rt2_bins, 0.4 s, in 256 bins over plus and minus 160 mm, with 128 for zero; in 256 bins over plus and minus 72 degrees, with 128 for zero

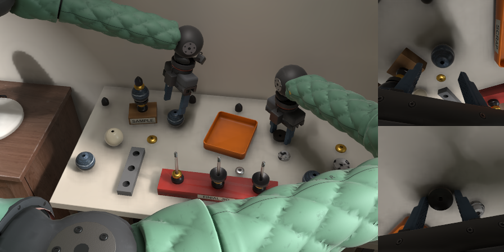R 795 -445 18, 0 0 -100, -63 -78 0, 51. L 776 -116 87, -20 17 -97, -63 -78 0, 70. Base. Camera -78 -430 913, 67 21 -71, 28 -96 -2

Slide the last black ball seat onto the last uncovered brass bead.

0 127 129 139 128 128 128 177 128 128 128 128 128 128 93 128 128 128
